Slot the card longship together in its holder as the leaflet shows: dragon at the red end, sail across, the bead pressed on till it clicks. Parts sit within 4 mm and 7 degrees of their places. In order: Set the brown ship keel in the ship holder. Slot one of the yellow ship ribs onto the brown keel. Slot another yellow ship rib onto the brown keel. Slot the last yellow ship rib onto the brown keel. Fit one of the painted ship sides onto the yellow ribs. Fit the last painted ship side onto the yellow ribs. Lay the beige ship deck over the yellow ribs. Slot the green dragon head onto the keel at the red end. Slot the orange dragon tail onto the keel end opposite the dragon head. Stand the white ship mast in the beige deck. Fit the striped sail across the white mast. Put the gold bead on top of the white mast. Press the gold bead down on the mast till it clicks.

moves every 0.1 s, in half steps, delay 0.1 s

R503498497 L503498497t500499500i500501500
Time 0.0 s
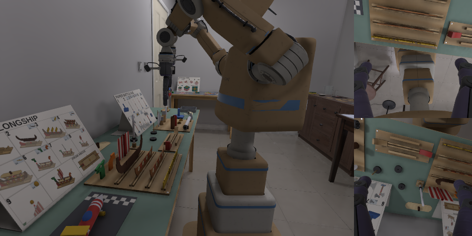C514 R491518509500600500502500400126t500426646i500574647e528440550 L489530445500600500498500600126t500575646i500426647e515449396

L502498491500494500500t500488500i500512500
L501498480500484500500e503494487
L501498472500474500500t500489500i500511500e501492477
R504496498 L500498463500466500500t500493499i500510499e498496469
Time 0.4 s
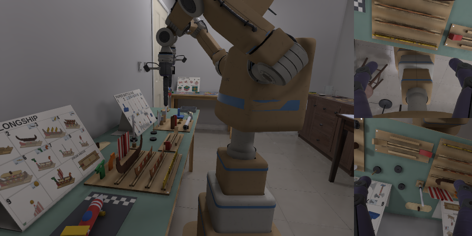C514 R491519509500600499502499400126t500426646i500574647e528440550 L489530442500600500488500599108t500563646i500438647e515448393

L501498459500462500500t500494500i500511500
L500498457500462500500t500495500i500511500
L498496459500462500500t500494500i500512500e502494467
L500498457500462500500t500493500i500512500e503492469
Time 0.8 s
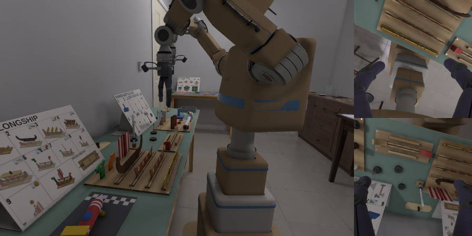C514 R491518509500600499502499400126t500426646i500574647e528440550 L488530434500600500461500592089t500556646i500450647e514448385

L501498459500462500500t500492500i500512500
L500498460500462500500t500492500i500512500
L498498459500460500500t500492500i500512500
L500498457499462502500t500492500i500512500e506496471
